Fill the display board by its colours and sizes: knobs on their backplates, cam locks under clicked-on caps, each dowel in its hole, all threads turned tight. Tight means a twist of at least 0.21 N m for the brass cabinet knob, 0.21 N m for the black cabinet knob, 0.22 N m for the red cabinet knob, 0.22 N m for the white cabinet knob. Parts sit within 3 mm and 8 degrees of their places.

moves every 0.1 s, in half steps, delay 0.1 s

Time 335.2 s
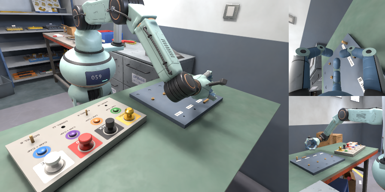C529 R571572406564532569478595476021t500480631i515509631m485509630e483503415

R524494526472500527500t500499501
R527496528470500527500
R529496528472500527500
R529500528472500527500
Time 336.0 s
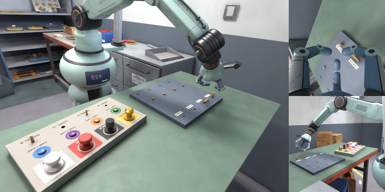C529 R581574418542578546447562443028t500478633i519511632m481511632e492483432

R520522520470502525500
R518524519470502527500
R513524515472500527500
R509522509472500525500
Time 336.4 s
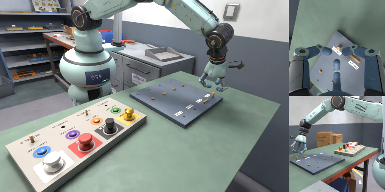C529 R585580422525593527437537432028t500478633i519511632m481511632e499484440

R507518505472500525500
R505516506472500527500
R504514504474500524500
R504510502479500518500
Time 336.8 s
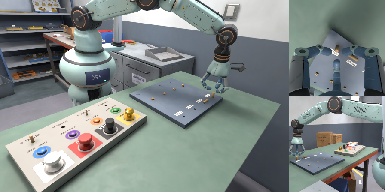C529 R586584423506600507433510427028t500478633i519511632m481511632e505490448

R500504502489502509500
hold
hold
hold
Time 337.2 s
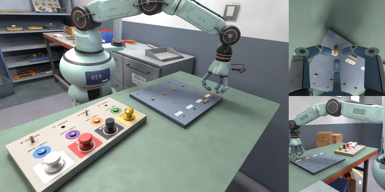C529 R586585423501600500432500427028t500478633i519511632m481511632e508494451

R502516502500498502500t500506500i496498500m504498500
R500528502
R500530502500500500500t500505500i496498500m504498500
R500520500t500504500i496498500m504497500
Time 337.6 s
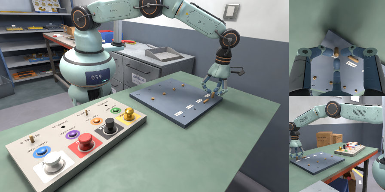C529 R586589423500600500432500427020t500483633i516509632m484510632e509497451

R500512500t500503500i496498500m504497500
Rt500504500i496498500m504497500
Rt500504500i496498500m504498500
Rt500504500i496497500m504498500
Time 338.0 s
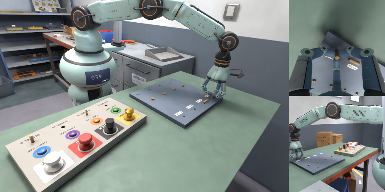C529 R586591423500600500432500427011t500487633i512507633m488507633e509499451

Rt500500499i499499499m501500499
Rt500508493i488493490m512493490
R500496500t500517486i478487478m522487478
R500488500t500522481i474485470m527485470
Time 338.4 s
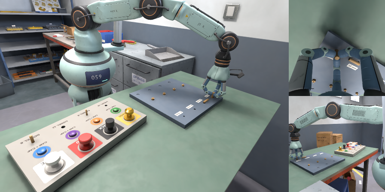C529 R586591423500600500432500427006t500489632i509506631m490506632e509499451

R500482500t500521482
R498476500
R496468498
R488460495
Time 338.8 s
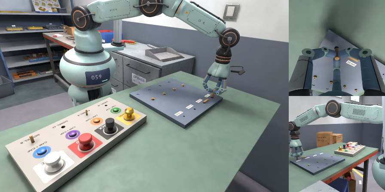C529 R586586423500600500432500427006t500490631i509506631m489506632e508496451

R460458481
R431458468
R414464461
R408472460
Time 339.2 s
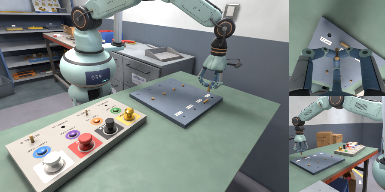C529 R575577418500600500432500427006t500490631i509506631m489506632e503482449

R408480458
R408484458
R406486458
R404488456
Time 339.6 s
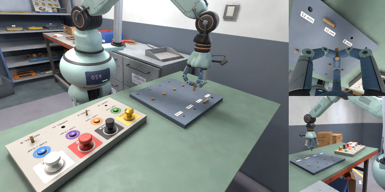C529 R554573408501600500432501427006t500490631i509506631m489506632e491465445

R406490456
R406492456
R406494456
R404494456
